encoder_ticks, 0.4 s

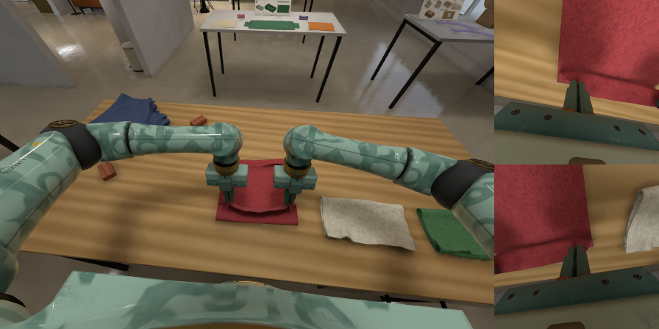R joints 69 28 -86 99 116 -110 -75, 375 -101 916, -25 -1 -97, 3 -100 0, 4. L joints 75 26 -94 100 116 -101 -74, 368 82 917, -25 -1 -97, 2 -100 1, 3. Torso joints 393. Base. Camera 121 6 1422, 60 5 -80, 8 -100 0
2836,2365,1068,3174,3370,792,1192,4,2906,2345,975,3183,3368,903,1206,3,393,0,0,2048

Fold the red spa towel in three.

2836,2338,1068,3094,3418,774,1150,5,2896,2324,982,3104,3420,886,1150,2,393,0,0,2048
